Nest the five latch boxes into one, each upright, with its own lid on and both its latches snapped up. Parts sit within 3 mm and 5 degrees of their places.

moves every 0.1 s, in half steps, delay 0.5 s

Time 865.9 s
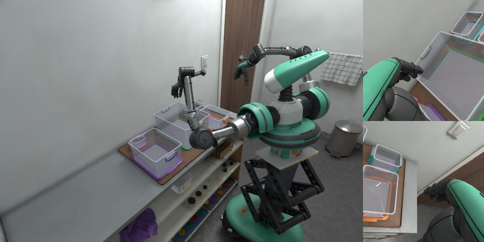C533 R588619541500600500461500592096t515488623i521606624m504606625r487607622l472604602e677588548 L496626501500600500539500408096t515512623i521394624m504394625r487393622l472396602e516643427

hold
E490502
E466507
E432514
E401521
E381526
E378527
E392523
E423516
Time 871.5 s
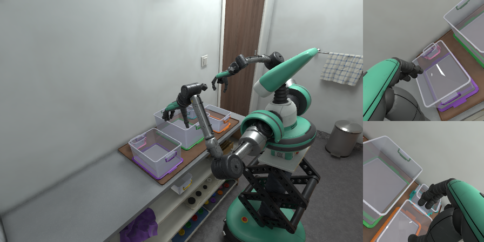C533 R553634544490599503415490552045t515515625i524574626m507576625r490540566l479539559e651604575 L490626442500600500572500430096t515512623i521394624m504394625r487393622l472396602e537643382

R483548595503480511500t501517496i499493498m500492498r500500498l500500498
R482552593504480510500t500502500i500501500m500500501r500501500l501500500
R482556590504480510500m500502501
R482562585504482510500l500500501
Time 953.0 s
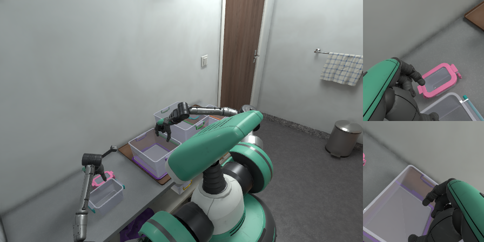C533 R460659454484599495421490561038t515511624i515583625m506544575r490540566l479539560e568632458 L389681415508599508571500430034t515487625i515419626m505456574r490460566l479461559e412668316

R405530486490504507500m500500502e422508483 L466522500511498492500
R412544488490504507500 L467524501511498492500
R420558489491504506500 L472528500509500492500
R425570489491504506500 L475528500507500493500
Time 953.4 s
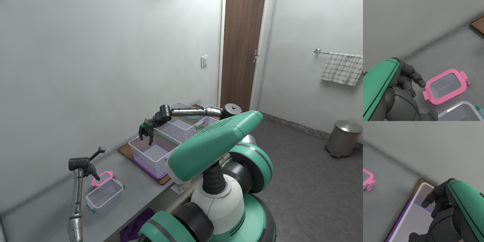C533 R438661450480597485424494564023t515520624i515573625m506544573r490540565l479540559e548631457 L381681415517597517571500430030t515484624i515423625m506456573r490460565l478461559e412669314

R429576491491504506500 L480528500506498494500
R429580491491504506500 L483526500506498494500
R435574491493502504500e442536467 L486522500506500497500
R445564492493502504500e451530467 L487518498504500499500
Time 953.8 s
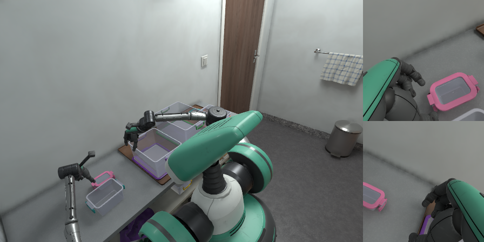C533 R418669447476595478425496566033t515514624i515580625m506544574r490540566l478539559e531635453 L374686415524594525572500431032t515486624i515421625m506456574r490460566l478461559e413671314

R459548495 L492514500503500497500
R473534498497502503500 L496510499
R484518501
R494506500 L500500500
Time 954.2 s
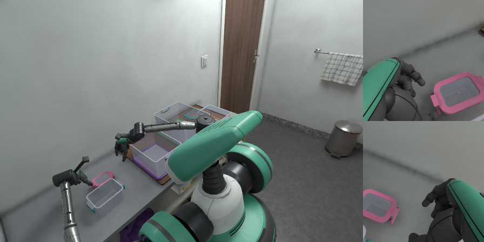C533 R402685444473592472427499568033t515514624i515580625m506544574r490540566l478539559e518644447 L370692416528592529572500431032t515486624i515421625m506456574r490460566l478461559e414674314

hold
hold
hold
hold
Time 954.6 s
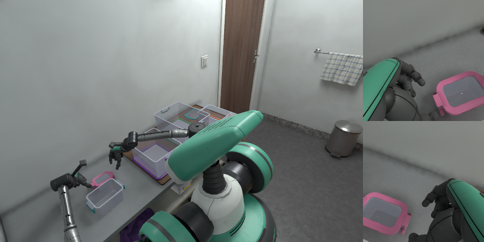C533 R394695443472591469427501569033t515514624i515580625m506544574r490540566l478539559e512648442 L368695416529591530572500430032t515486624i515421625m506456574r490460566l478461559e414674314

hold
hold
R501498501
hold
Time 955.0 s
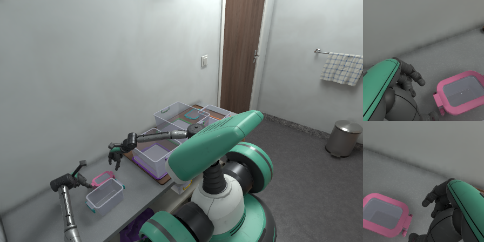C533 R394695442471591469428500569033t515514624i515580625m506544574r490540566l478539559e512648442 L368695416529591530572500431032t515486624i515421625m506456574r490460566l478461559e414674314

R500498500
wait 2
R500504494 L500510500501498499500
R497508489 L501522501
R489506477 L501536499
R478500469 L501546499
R468498461 L503548503
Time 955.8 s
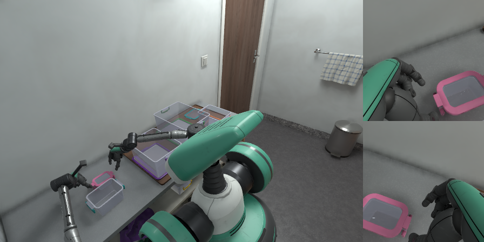C533 R394695443471591469428500569033t515514624i515580625m506544574r490540566l478539559e512648442 L368695416529591530572500431032t515486624i515421625m506456574r490460566l478461559e414674314

R465500461501502501500 L507544507
R471510467 L511530511
R479518476 L515516513
R489518489 L513504513
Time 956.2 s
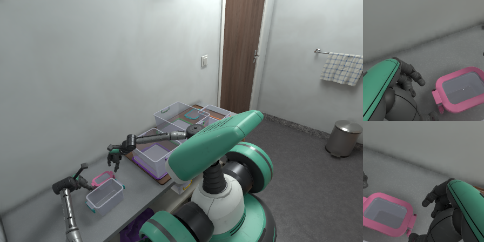C533 R391696438471591469428500569033t515514624i515580625m506544574r490540566l478539559e509648440 L368702416529590531573500431032t515486624i515421625m506456574r490460566l478461559e416677314

R497514497 L510500510
L506498506
R500502500
hold
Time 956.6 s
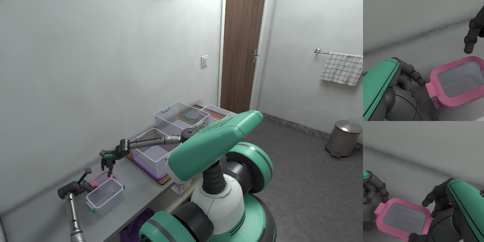C533 R385698432471591470428500569033t515514624i515580625m506544574r490540566l478539559e503650434 L370709418530590531572500431032t515486624i515421625m506456574r490460566l478461559e417680314

hold
hold
hold
Lt500495500i500505500
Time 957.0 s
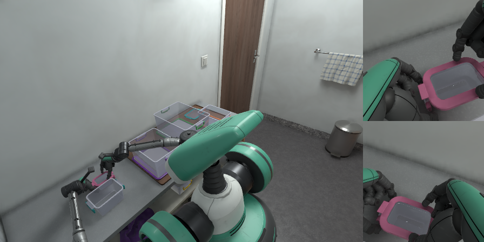C533 R384700431470591470428499570033t515514624i515580625m506544574r490540566l478539559e503651433 L372709420529590531572500431032t515486624i515421625m506456574r490460566l478461559e417680315

hold
Lt500495500i500505500
Lt500496500i500505500
Lt500496500
Ri500499500 Lt500498500i500502500
Lt500497500i500503500m500500498r500499498l501500498
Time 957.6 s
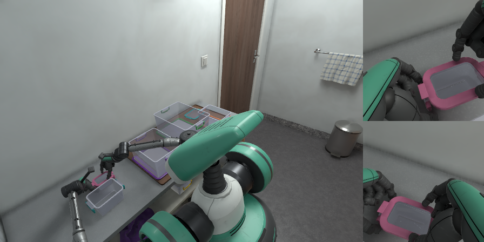C533 R384700431470591470428499570033t515514624i515580625m506544574r490540566l478539559e503651433 L372709420529590531572500431028t515483624i515424625m506456574r490460566l478461559e417680315

Lt500495499i500505499m500500497r500500497
L499500499m500500497l501500497
L496498496m500500497r500500497
L493496493m500500497l500499498
L490494490r500499498
L490492490t500495500
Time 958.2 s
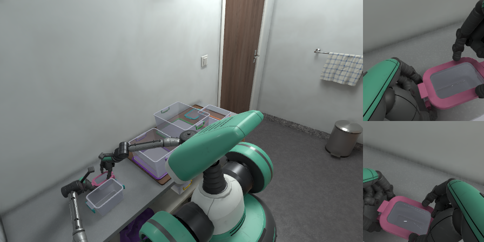C533 R384700431470591470428499570033t515514624i515580625m506544574r490540566l478539559e503651433 L371709420529590531572500431024t515481624i515427626m506456572r490460564l479461558e417680315

L493490490
L496488493
L496486496
L497484497
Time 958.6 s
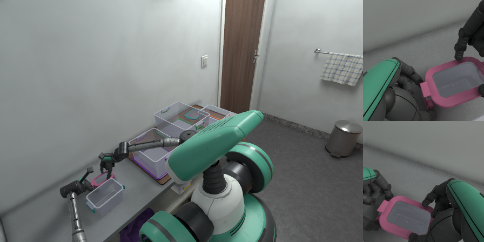C533 R384700431470591470428499570033t515514624i515580625m506544574r490540566l478539559e503651433 L370708418529590531572500431024t515481624i515427625m506456569r490460562l479460556e417679315

L500484500
L503484503
L506484506
L507486507
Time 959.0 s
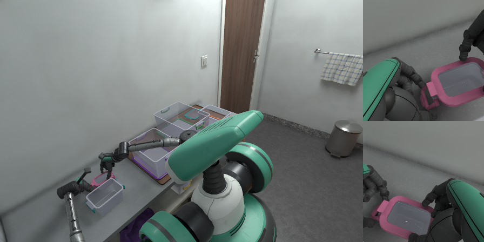C533 R384699431470591470428499570033t515514624i515580625m506544574r490540566l478539559e503651433 L369706417529590531572500431024t515481625i515427625m506456568r490459561l479460555e417679314

L508490509
L507496507
Ri500499501
hold
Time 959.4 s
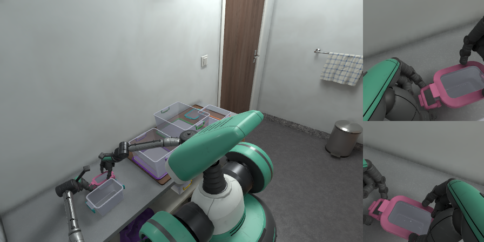C533 R384699431470591470428499570033t515514624i515580625m506544574r490540566l478539559e503651433 L369703417529590531573500431024t514480624i515427625m506456568r490459561l479460555e416678314

L503500503t503495499
hold
Lt502498500i501502500
Ri500500499 Lt499500500i500501500
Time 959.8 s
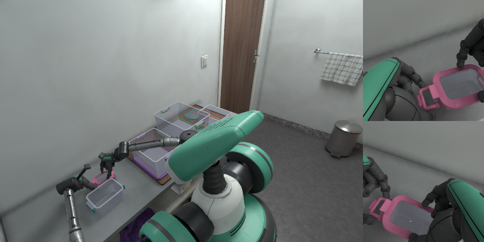C533 R384699431470591470428499570033t515514624i515580625m506544574r490540566l478539559e503651433 L370702418529591531573500431024t513480624i515427625m506456568r490459561l479460555e416677315

Lt500501500i500499500
Lt500501500i500498500
Lt500502500i500497500
Lt500503500i500497500
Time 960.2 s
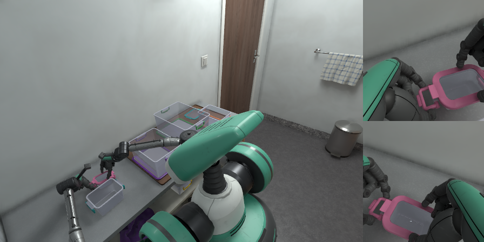C533 R384699431470591470428499570033t515514624i515580626m506544574r490540566l478539559e503651433 L370702418529591531573500431024t514480624i515427625m506456568r490459561l479460555e416677315

L500500500t501505500i500495500m500500502r500500502l500500501
Lm500500504l500501502
Lm500500505l500501503
Lr500500502
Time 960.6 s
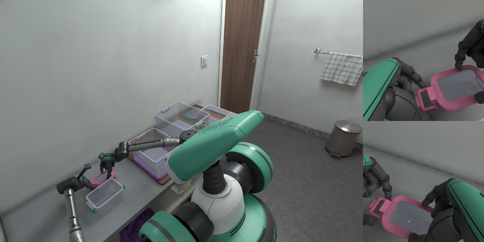C533 R384700431470591470428499570033t515514624i515580625m506544574r490540566l478539559e503651433 L370702418529590531572500431026t513482624i515425625m506456568r490459561l479460555e416677315

R500494500 L499498499t501500500m500500502r500500502
R500484500 L496496496r500500502l501500501
R506476506e507484510 L493490493r500500502
R518476516e517482523 L492482489e492488491
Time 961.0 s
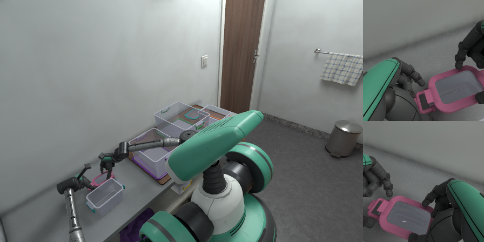C533 R384700431470591470428499570033t515514624i515580625m506544574r490540566l478539559e503651433 L370702418529590531572500431033t514487624i515420625m506457572r490459563l478461557e416677315

R528484526e527488530 L494476491l500500501
R535492536 L500474500
R538502539 L511480511
R536514537 L521488521
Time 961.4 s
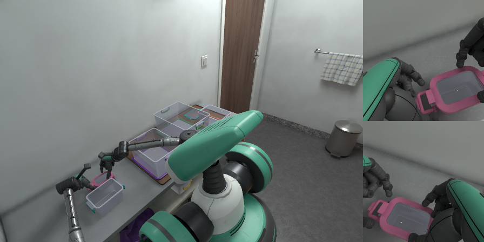C533 R385697432470591470428499570033t515514624i515580625m506544574r490540566l478539559e503649434 L369701418529590531572500431033t515487624i515420625m506457574r490459565l479461559e416677315

R527524527 L527494527
R513536513 L528498529
R500546500 L525500526
R493548490 L522506523
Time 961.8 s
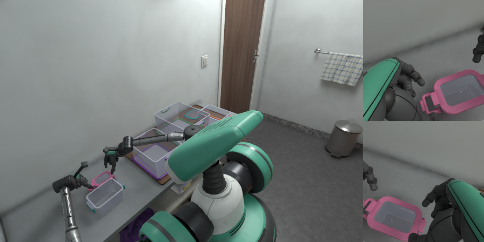C533 R392695438470591470428499570033t515514624i515580625m506544574r490540566l478539559e510648440 L370696417529590531573500431033t515487624i515420625m506457574r490459566l479461560e415675314

R486538486 L518512519
R485526484 L511516511
R485514484 L506514506
R490506487e487496490 L501512501
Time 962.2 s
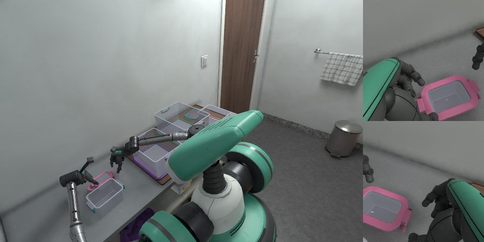C533 R395702442470591470428499569033t515514624i515580625m506544574r490540566l478539559e513652443 L375696423529590531572500431033t515487624i515420625m506457574r490459566l479461560e415675318

R493500490
R496498499
L501510501t499499500
hold
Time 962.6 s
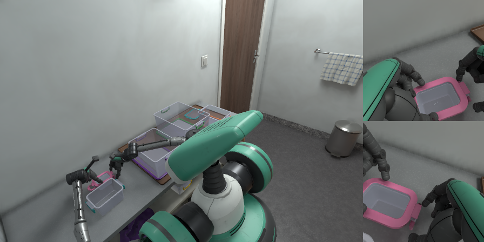C533 R392709439470591470428500569033t515514624i515580625m506544574r490540566l478539559e509655439 L378698426529590531573500431034t515487624i515420625m506457574r490459566l479461560e416677319

hold
Rt500505500i500495500
hold
Ri500495500 Li501500500
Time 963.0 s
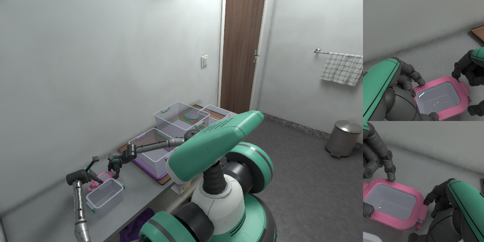C533 R391709438470591470428499569033t515514624i515580625m506544574r490540566l478539559e508654438 L378698426529590531573500431034t515487624i515420625m506457574r490459566l479461560e416677319

Rt500504500i500495500
Rt500504500 Lt499498500
Ri500496500
Rt500502500i500498500r500500499
Rt500503499i501496499m500500497r500500497l501501498 Lt498498500i499500500
R501500501t500505499i501495499 Lt498498501
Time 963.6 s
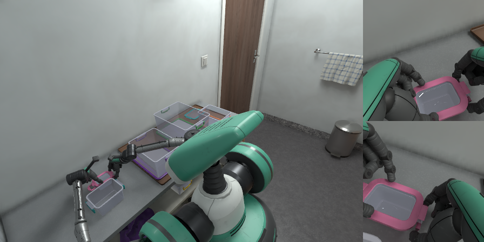C533 R391709438470591470428499569025t515519624i515574625m506544574r490540566l478539559e508654438 L378698426530590531573500431034t516487624i516420625m506457574r490459566l479461560e416677319

R504500504i500495499m500500497r500500497l501500497
R507498510m500500497r500500497l500500498
R508494511r500501498
R510492510m500500498r500501498l500501499
R507490507 Lt498498499
R504488507
